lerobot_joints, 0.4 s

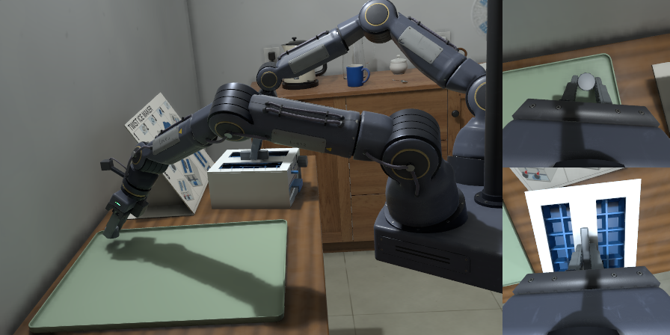R joints -16 60 10 63 -32 52 9, 634 16 125, 25 13 -96, 47 -88 0, 13. L joints 26 66 20 50 -69 36 39, 739 441 43, 51 28 -81, 39 -92 -7, 31. Torso joints 519. Base. Camera -455 1190 612, 65 -69 -31, -75 -66 -10
{"right_j1.pos": -16.3, "right_j2.pos": 59.8, "right_j3.pos": 9.5, "right_j4.pos": 63.3, "right_j5.pos": -31.7, "right_j6.pos": 51.8, "right_j7.pos": 8.7, "right_grip.pos": 12, "left_j1.pos": 25.6, "left_j2.pos": 65.7, "left_j3.pos": 19.6, "left_j4.pos": 49.5, "left_j5.pos": -69.0, "left_j6.pos": 36.3, "left_j7.pos": 39.3, "left_grip.pos": 28, "t1.pos": 519.2, "forward.pos": 0.0, "left.pos": 0.0, "turn_left.pos": 0.0}

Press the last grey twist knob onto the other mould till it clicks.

{"right_j1.pos": -16.4, "right_j2.pos": 60.5, "right_j3.pos": 9.6, "right_j4.pos": 62.1, "right_j5.pos": -31.4, "right_j6.pos": 53.5, "right_j7.pos": 8.1, "right_grip.pos": 0, "left_j1.pos": 15.8, "left_j2.pos": 55.9, "left_j3.pos": 8.1, "left_j4.pos": 73.5, "left_j5.pos": -88.3, "left_j6.pos": 33.8, "left_j7.pos": 43.5, "left_grip.pos": 0, "t1.pos": 519.7, "forward.pos": 0.0, "left.pos": 0.0, "turn_left.pos": 0.0}
